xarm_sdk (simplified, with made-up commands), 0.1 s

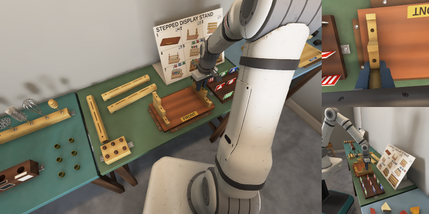R 534 58 71, 0 -3 -100, -61 79 -2, 16. Camera -7 162 673, 54 10 -83, 18 -98 0
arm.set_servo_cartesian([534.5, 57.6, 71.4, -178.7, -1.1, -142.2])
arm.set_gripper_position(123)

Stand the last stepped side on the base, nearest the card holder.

arm.set_servo_cartesian([534.0, 55.4, 68.6, -180.3, 0.1, -142.2])
arm.set_gripper_position(1)
